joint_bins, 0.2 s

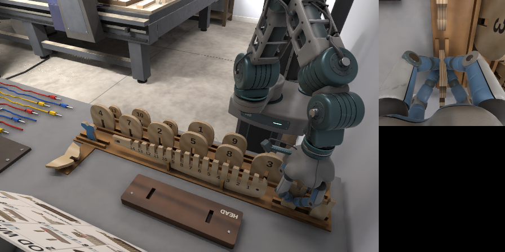R joints 5 -43 14 117 0 49 -102, 491 198 61, 0 0 -100, -77 64 0, 10, tips 0 -13 155, 14 0 155, 0 16 157, -15 0 156. Torso joints 583. Base. Camera 950 130 578, -69 -35 -63, -47 88 3

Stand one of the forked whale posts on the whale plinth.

127 130 113 117 128 154 128 0 128 127 128 129 128 129 128 128 128 128 128 128 128 128 128 128
